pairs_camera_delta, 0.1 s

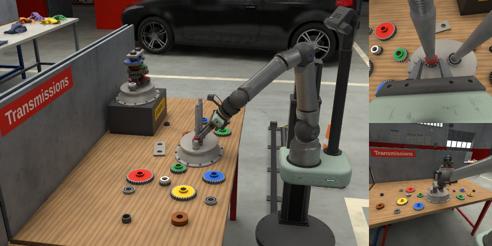R 77 46 1809, -65 64 41, 19 -39 90, 42. Camera 863, -2 -92 -39

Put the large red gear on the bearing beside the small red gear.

position x=+12 y=+0 z=-40 rotation rx=+0.3 ry=-0.3 rz=-0.5 grip=+6
